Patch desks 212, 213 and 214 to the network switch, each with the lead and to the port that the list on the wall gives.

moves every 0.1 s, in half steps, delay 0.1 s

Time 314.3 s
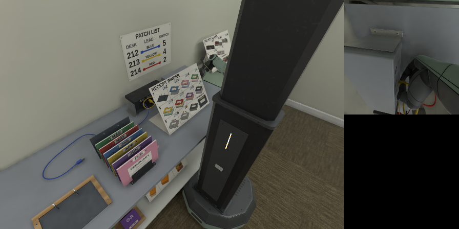C542 R526670539404508474511599492000t519543628i525568632m508554576r487552567e597619469

R488490509
R486492508
R484494505
R483496506
R483498506
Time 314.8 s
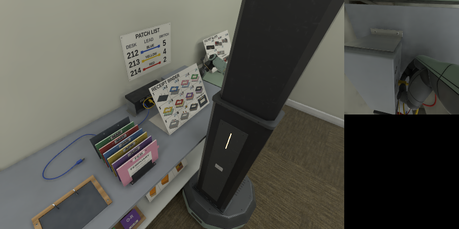C542 R526670539404508475511599492000t519543628i525568632m508554576r487552567e597619469

R486498508
R488498509
R492498507
R495500504
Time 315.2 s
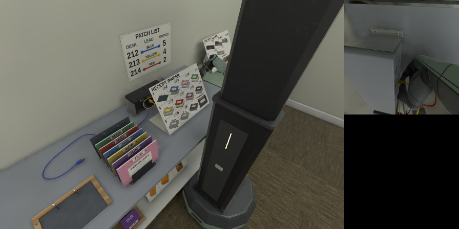C542 R526670539404508475511599492000t518543628i525568632m508554576r487552567e597619469

R497502501
R498502499
hold
hold
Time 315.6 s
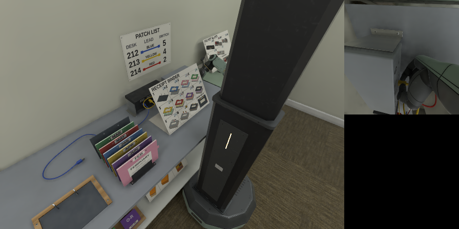C542 R526670539404508475510599493000t519543628i525567632m508554576r487552567e597619469

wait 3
R499502497
R502500497
hold
hold
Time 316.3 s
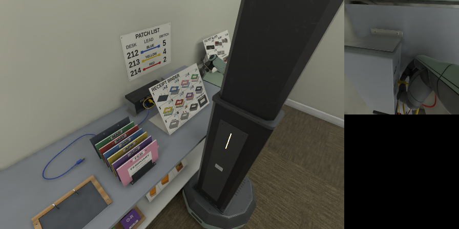C542 R526670539404508475510599493000t519542628i525567632m508554576r487552567e597620468

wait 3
Rt503511495i502487493
R500502500t500501500i500499500
Rt500499500i500501500
R498500499
Rt500499500i500501500
R501500498i500501500
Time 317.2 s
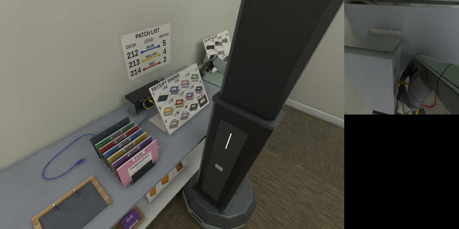C542 R526670539404508474510599493001t519541628i525568633m508554576r487552567e597619469

R517500486t501495500i500506500m500500501r500500501
R534500476501500498500t502491500i499510498m500499506r500498505
R546496471509500491500t502489501i498511498m500500507r500496508
R548492472519500483500t502490501i498510499m500500507r500497508
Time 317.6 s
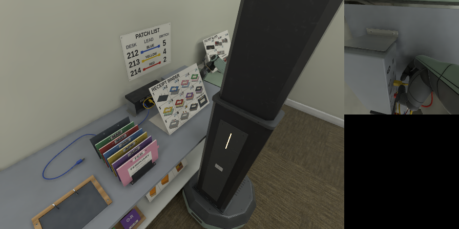C542 R530670536404509475511599493009t520536628i525574632m508553578r487552568e599622465

R534490480528500474500t501495500m500500507r500499507
R517488491537500466500t501499500m500499506r500500505
R506488497541498463500t501501500
R505488496540498461500m500500502
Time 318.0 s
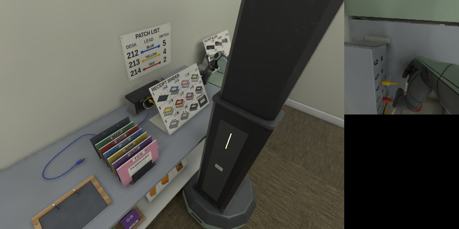C542 R538669532408533479531594514022t522527629i523584631m508553587r487549578e601628451

R505486496543500460500t500501500
R502480497542500462500
R500466496542500462500
R498446495542500462500
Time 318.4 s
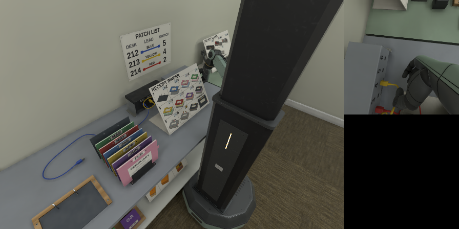C542 R540667531423564494557572541021t522528629i523584631m508553589r487549579e599631441

R495422493534500468500
R488406498524500477500
R469412522511502488500
R448430544500504496500
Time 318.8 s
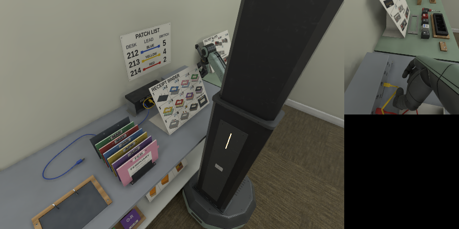C542 R540652531441580513571543555021t522528629i523584631m508553589r487549579e595631437

R423462544501510489500
R403486526509516475500
R401500497519518470500
R409504474527516469500
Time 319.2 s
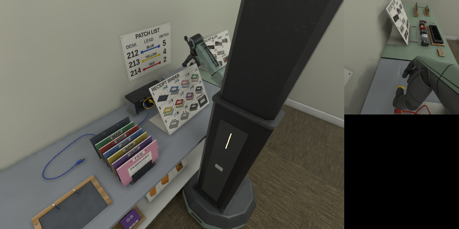C542 R525643540452585520579533551021t522529629i523584631m508553589r487549579e580624450

R435508473524508477500
R460508485513502489500
R482506495505500496500
hold
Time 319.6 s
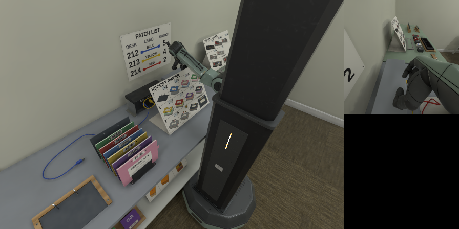C542 R511644536469588536587511548021t522529629i523584631m508553589r487549579e568621448

hold
hold
hold
hold
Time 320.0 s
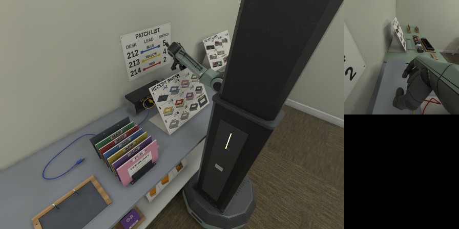C542 R510644536470588537587510548021t522529629i523584631m508553589r487549579e567620447

hold
hold
hold
B497500500
